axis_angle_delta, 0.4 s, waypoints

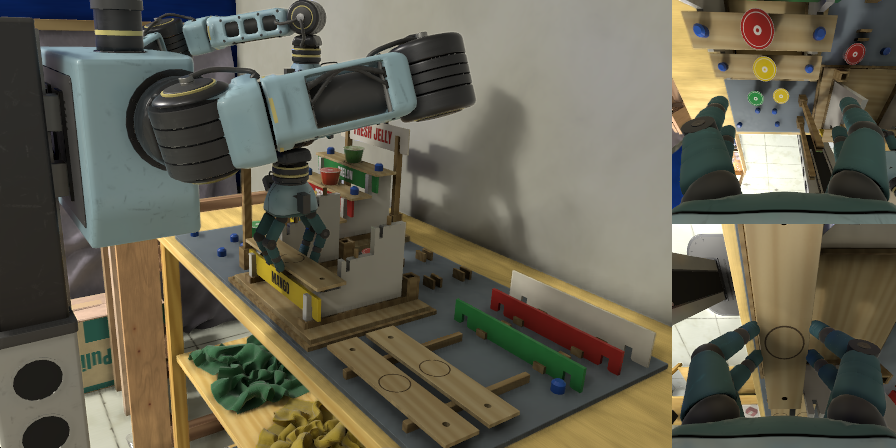R 303 -25 100, 2 0 -100, 100 0 2, 48, tips 18 -31 131, 19 33 131, -19 33 131, -19 -32 131. L 479 232 269, 0 0 -100, 0 -100 0, 112, tips 19 66 131, 19 -66 131, -19 -66 131, -19 66 131. Base. Camera -164 -862 477, 53 79 -31, 84 -55 3

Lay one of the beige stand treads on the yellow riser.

right position: 0.0 -0.1 -1.5; rotation: 0.72 0.70 0.05 0.1; gripper: 3.3; thumb: 0.0 1.3 -0.3; index: 0.0 -2.0 -0.5; middle: 0.0 -2.0 -0.5; ring: 0.0 1.9 -0.5
left position: 0.0 -0.1 0.0; rotation: 0.56 -0.83 0.01 0.1
base: 0.0 -0.1 0.0
